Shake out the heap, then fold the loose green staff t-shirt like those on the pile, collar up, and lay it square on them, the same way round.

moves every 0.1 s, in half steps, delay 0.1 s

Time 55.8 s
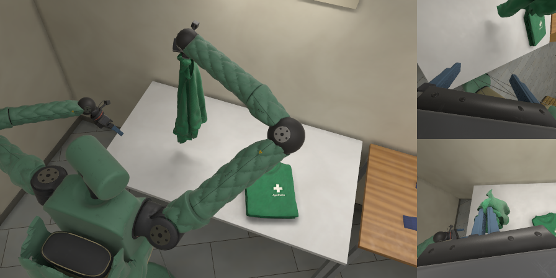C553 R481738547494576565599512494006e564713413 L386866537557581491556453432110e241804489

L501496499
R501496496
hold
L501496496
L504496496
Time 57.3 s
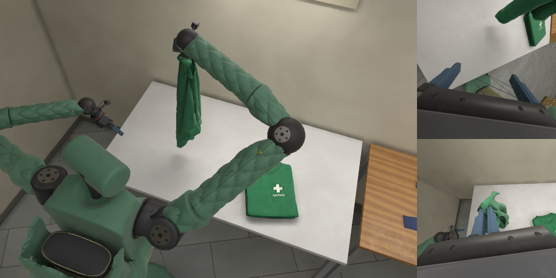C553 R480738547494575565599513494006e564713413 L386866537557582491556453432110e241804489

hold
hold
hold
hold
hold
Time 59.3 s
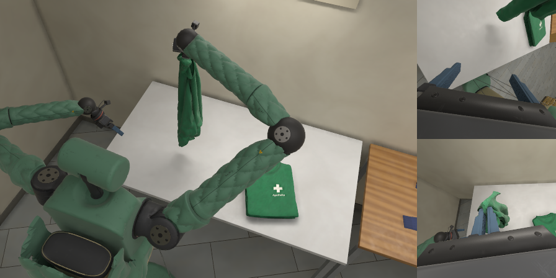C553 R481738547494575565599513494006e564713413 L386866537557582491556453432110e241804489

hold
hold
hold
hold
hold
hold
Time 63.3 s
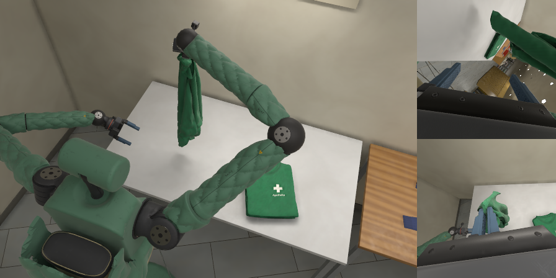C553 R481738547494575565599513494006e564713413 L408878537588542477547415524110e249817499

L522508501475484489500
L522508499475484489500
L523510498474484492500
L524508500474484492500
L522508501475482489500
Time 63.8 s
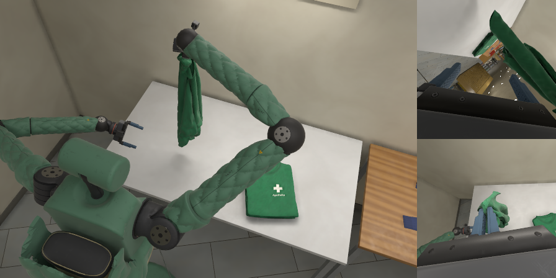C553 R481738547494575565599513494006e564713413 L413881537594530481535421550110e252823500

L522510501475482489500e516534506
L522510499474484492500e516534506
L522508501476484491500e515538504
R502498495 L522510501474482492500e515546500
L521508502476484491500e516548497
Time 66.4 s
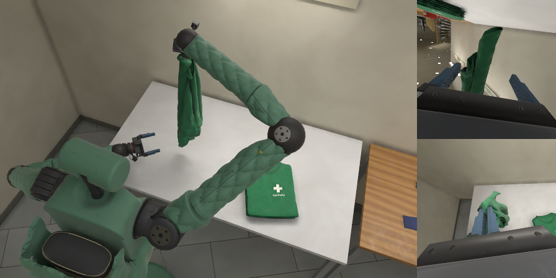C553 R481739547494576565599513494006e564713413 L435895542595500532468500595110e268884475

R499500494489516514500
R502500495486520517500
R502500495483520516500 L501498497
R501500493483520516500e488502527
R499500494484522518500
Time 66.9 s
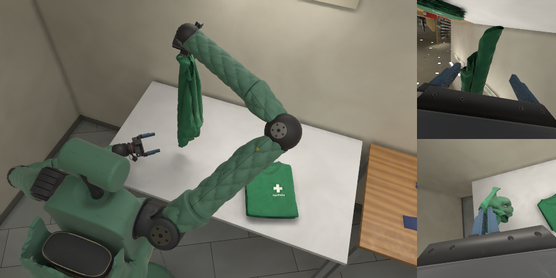C553 R480739546493583555593526472006e561711416 L435895542595500532468500595110e268884475

R501500493486522517500
R500498491485522516500
R500498491483522516500
R498500492484520518500
R499500494484520518500
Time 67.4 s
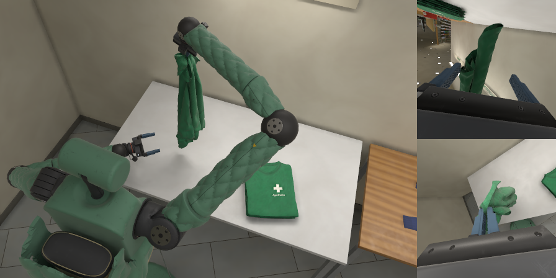C553 R480740545489590543579534450006e558709418 L435895542595500532468500595110e268884475

R499500494485522516500e493508528
R499500494485522516500
R499498494484522518500
R499498494484520518500
R499498494484520518500
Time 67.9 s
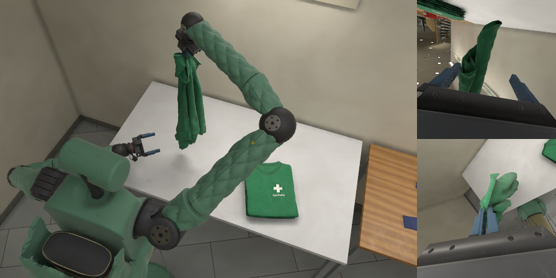C553 R479741545482593532561536430006e557710421 L435895542595500532468500595110e268884475

R498500492483522516495e500516529
R499500494483522516500e503520530
R500498496484522518500
R497496495486522517500
R497498493486522517500e499514522
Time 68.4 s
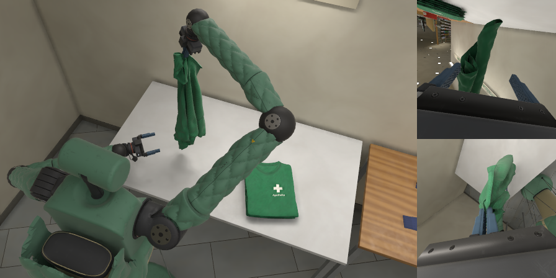C553 R478741544473594523541533415004e558712424 L435895542595500532468500595110e268884475

R497498493484520518500e503520525
R497498495484520518500e510530531
R497496495483522516500e513536534
R499498494483522516500
R500496496484522518500
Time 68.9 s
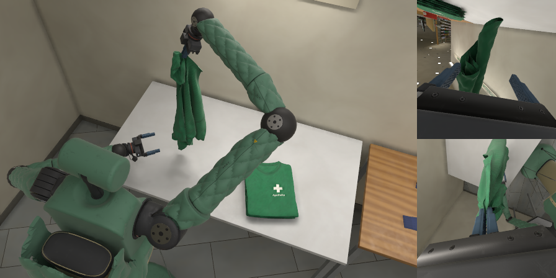C553 R477742544462591515518524405004e560717427 L435895542595500532468500595110e268884475

R497496495484522518500
R497496493484520518500
R497496495484520518500e506518517
R498498496484522518500
R498498496485522516500
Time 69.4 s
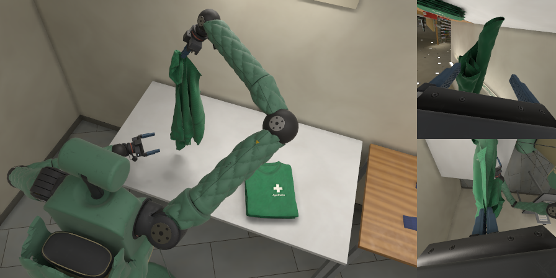C553 R476742544450586511495509401004e562719428 L435895542595500532468500595110e268884474

R498496496488516512500e506520517
R499494494492512510500
R500496496e504520518
hold
hold
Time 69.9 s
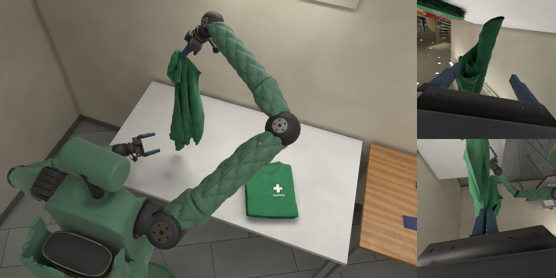C553 R475742544443582510483500401004e565723428 L435895542595500532468500595110e268884474

R500496496500500500500
hold
R502496495
R504496494
R505496491
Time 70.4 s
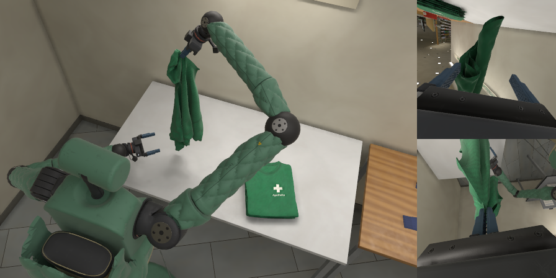C553 R475742544443582510483500401004e565723428 L435895542595500532468500595110e268884475

hold
hold
hold
hold
hold
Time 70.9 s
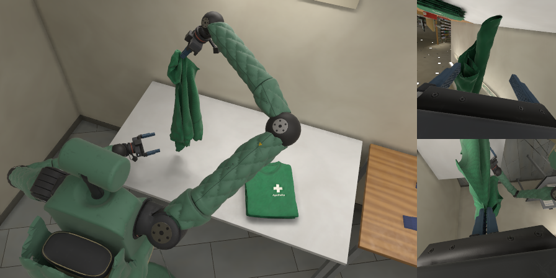C553 R476742543443582510483500401004e565723427 L435895542595500532468500595110e268884475

hold
hold
hold
hold
hold
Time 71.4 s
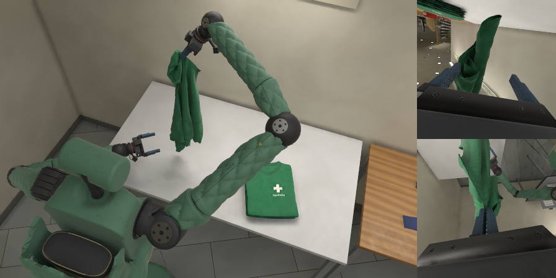C553 R476742543443582510483500401004e565723427 L435895542595500532468500595110e268884475

hold
hold
hold
hold
hold
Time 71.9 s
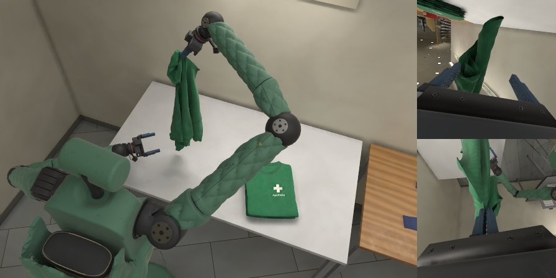C553 R476742543443582510483500401004e565723427 L435895542595500532468500595110e268884475

hold
hold
hold
hold
hold
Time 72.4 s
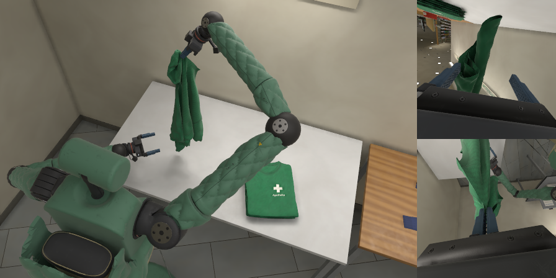C553 R476742543443582510483500401004e565723427 L435895542595500532468500595110e268884475

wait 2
R503496497504496498500 L498494496
R503496497508488494500 L496488495
R502496495514482491500 L495482494
R503496497516478491500 L492480493499500498500
R503496497517476490500 L492478493
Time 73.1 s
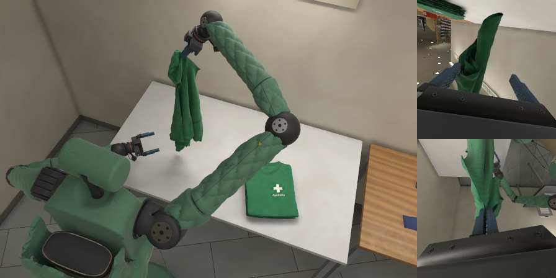C553 R476742543446584510494508401004e565723428 L434893542595500532468500595110e266883474

R503498497517476490500 L492478493502502499500
R503498497517478490500 L495476494502502499500
R504498498519476489500e497512521 L495474494
R505496497518476487500 L494476492
R505496497516476488500 L492476493501500497500
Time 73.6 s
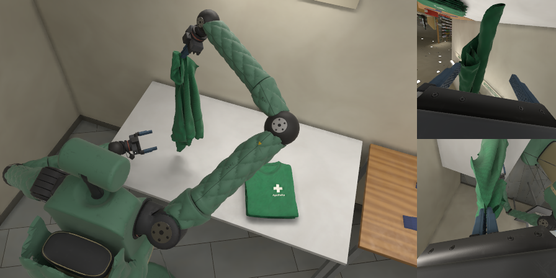C553 R476742544453587513518524405004e564724429 L432887541595499531469500595110e264880475

R503496497517476490500 L493474494
R503496497519476489500 L495472494
R503496497519476489500 L495472494500502500500
R503496497517476490500e499514518 L495474494
R504496498517476490500 L493474494502502499500
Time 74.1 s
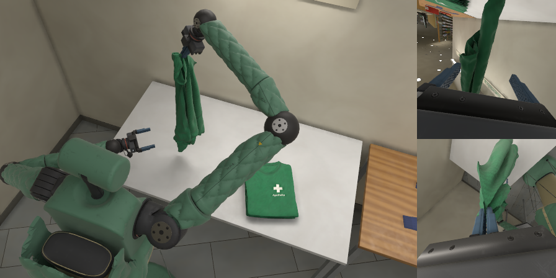C553 R476741544459590518544537418004e565725430 L430880540595498530470500595110e260876475

R504496498517476490500 L495472494
R503496497517476490500 L495472494
R503496497519476489500 L495472494499500498500
R503494497519476489500 L495470494
R503494497516476488500 L495470494
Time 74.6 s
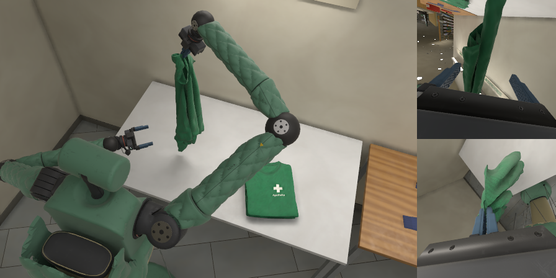C553 R477741545463590524563543435004e566726430 L428874539595497530470501596110e258873476

R502496499516476488500e501516517 L495470494502502499500
R502496499517476490500 L496470495
R504498498517476490500 L496468495
R504496498519476489500 L497468493
R503494497519476489500 L497468493501500497500
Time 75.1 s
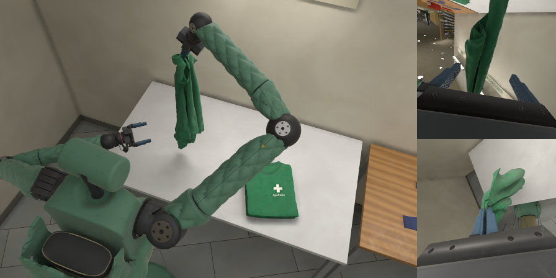C553 R477741545467589531581544462004e567728430 L426866538596496529471500596110e256867478

R502492495517476490500 L497468493
R501494497517476490500 L497468493500502500500
R502494499517476490500e501506506 L496468495500502500500
R502494499517474490500e499496498 L497468497502502499500
R501494497516474492500 L497468495501504497500
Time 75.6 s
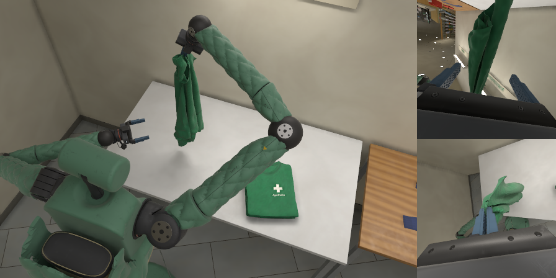C553 R477740546468587538591539489004e569728428 L425857537596495528472500596110e254862479

R502496495515474493500 L497466493
R502498495516472491500 L499464494500502500500
R501494497516474491500 L499464494500502500500
R501492497516474492500e500504504 L497464495502504499500
R501494497516474492500e498494496 L496462495
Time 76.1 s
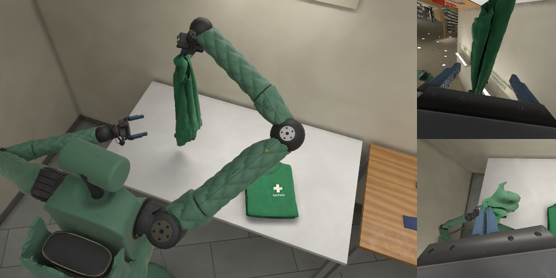C553 R477740546464584541593531518004e571730427 L424849537597494525475500597110e251855483

R500494496516474492500 L495460494500502500500
R499494494516474491500 L498460492499504498500
R502496495516474491500 L499460494
R503494497516474492500e501508506 L498460496502502499500
R501494497516474492500e498498501 L498460496502502499500
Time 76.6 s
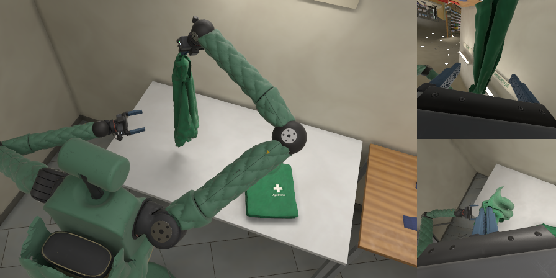C553 R477740546461581544589520541004e572731425 L423839536597493523477500597110e250849485

R500492496516472492500 L499458494499504498500
R499494494516472491500 L498458492
R500496496516474491500e500506509 L498458492502502499500
R501494497515476493500e496494500 L499460494502504499500
R502494495513480494500 L498468496
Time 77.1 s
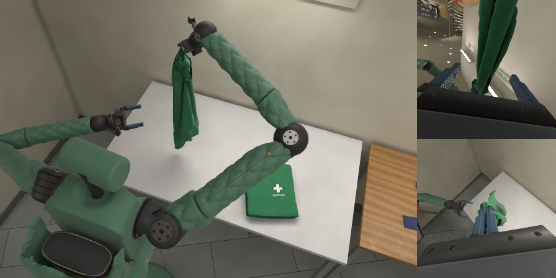C553 R476739546456578545576506564004e573731424 L423829535598492520480500598110e248840488

R502494495509486496500 L498476496
R503496497504494498500 L502488495
R503498497502498499500
hold
hold
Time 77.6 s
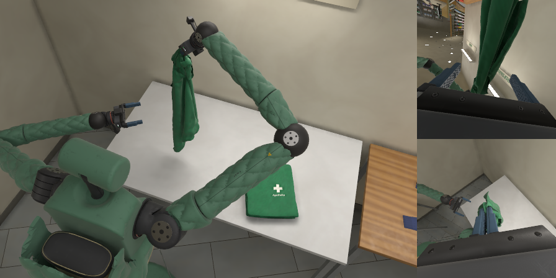C553 R476739546454577545570500571004e573731423 L423825535598492519481500598110e248836490

L500496496
hold
hold
L500498496
hold
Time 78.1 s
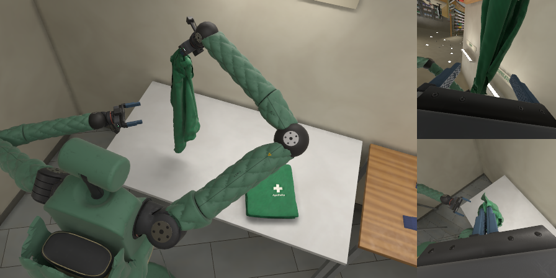C553 R476739546455577545570500571004e573731422 L422825535598492519481500598110e248836490

L502498495
hold
hold
hold
hold
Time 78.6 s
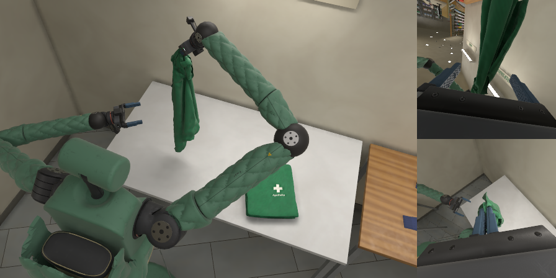C553 R476739546455577545570500571004e573731423 L422825535598492519481500598110e248836490

hold
hold
hold
hold
hold
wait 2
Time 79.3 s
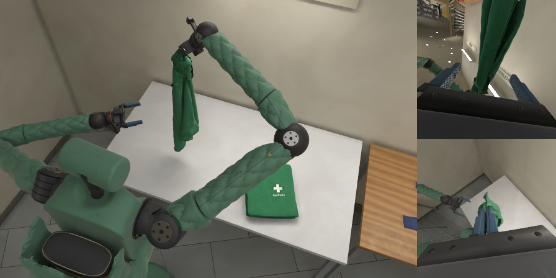C553 R476739546455577545570500571004e573731423 L422825535598492519481500598110e248836490

hold
hold
hold
hold
hold
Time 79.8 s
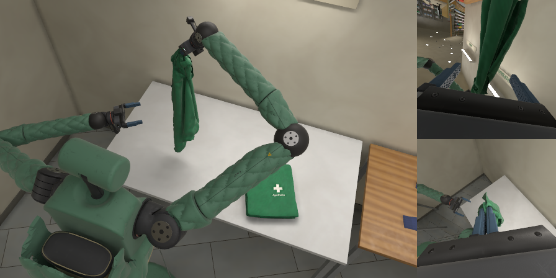C553 R476739546455577545570500571004e573731423 L422825535598492519481500598110e248836490

hold
hold
L511498506500502500460
L524500518501504502460
R503496497 L538500529500504504460
L545500534500504504466
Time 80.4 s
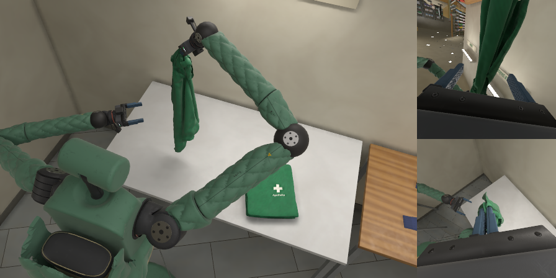C553 R476739546455577545571500571004e573731423 L426825538598493517483500599076e252833497

L545500536500504504500
L549502539500504504500
L549500539500504504500
L549500539500506504500
L550500541500506504500
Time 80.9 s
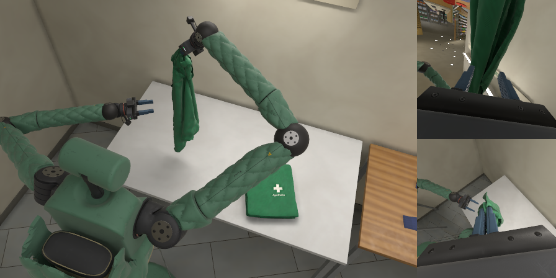C553 R476739546455577545570500571004e573731422 L437826549599496514486500599053e261827508

L549502539500504504500
L541502532500504504500
L529500520e538470535
L515496509e526478523
L504496500501500502500e515490513
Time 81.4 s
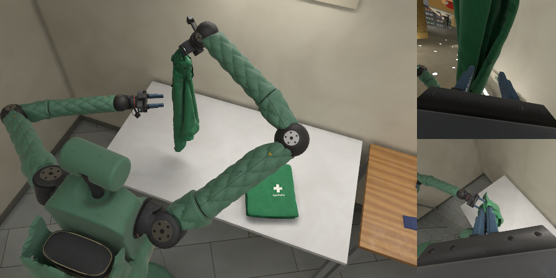C553 R476739546454577545570500571004e573731422 L449827559600499509491500600053e272819520

L500498496
hold
hold
hold
hold
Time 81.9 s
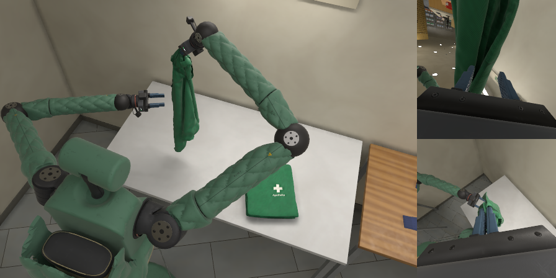C553 R476739546455577545570500571004e573731422 L449827559600500509491500600053e273817521

hold
hold
hold
hold
hold
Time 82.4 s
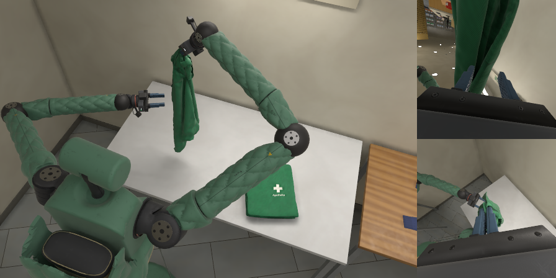C553 R476739546455577545570500571004e573731422 L449827559600500509491500600053e273817521

hold
L512498501
L522500505
L535500508
L540500510
L545500508
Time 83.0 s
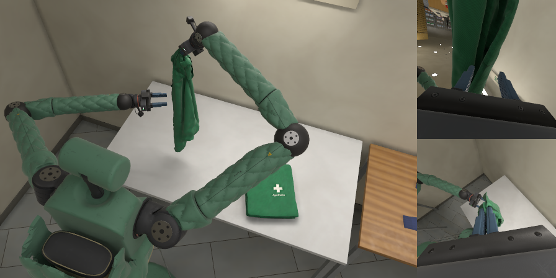C553 R476739546455577545570500571004e573731422 L455828562600500509491500600053e279819525

L545498506
L546498503498498501500
L542496500
L534496497500500500500
L525496497
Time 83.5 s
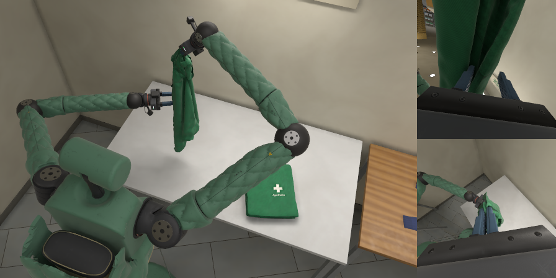C553 R476739546455577545570500571004e573731422 L465828564600500509491501600053e287821529

hold
hold
hold
hold
L501498497
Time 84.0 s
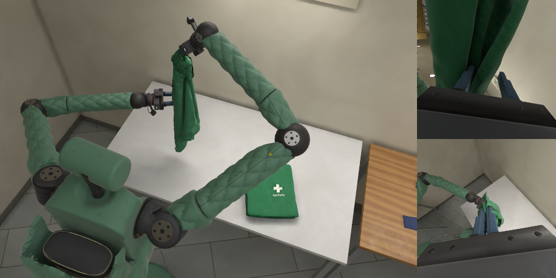C553 R476739546455577545570500571004e573731422 L468828564600500509491500600053e290822531

hold
L501498497
hold
hold
hold
hold
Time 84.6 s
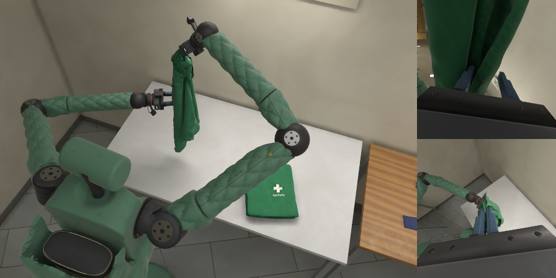C553 R476739546454577545570500571004e573731422 L469828564600500509491501600053e290822531

hold
hold
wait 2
L501498497500500500460
L500498496500500500460
L500496496500500500460
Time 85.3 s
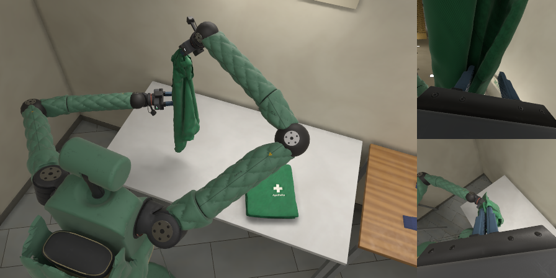C553 R476739546454577545570500571004e573731422 L469828564600500509491501600052e290822531

L499496498500500500460
hold
hold
hold
hold
